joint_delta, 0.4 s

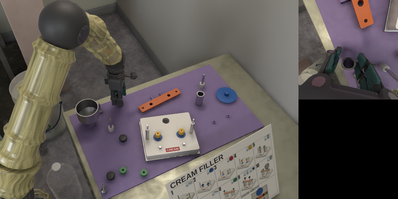R joints 145 3 14 114 -20 -34 88, 670 -122 62, 0 0 -100, -88 -48 0, 48. Torso joints 519. Base. Camera 27 -761 1132, 51 38 -77, 59 -81 0

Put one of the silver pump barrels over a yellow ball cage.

R499501500500500500499472 B500500500
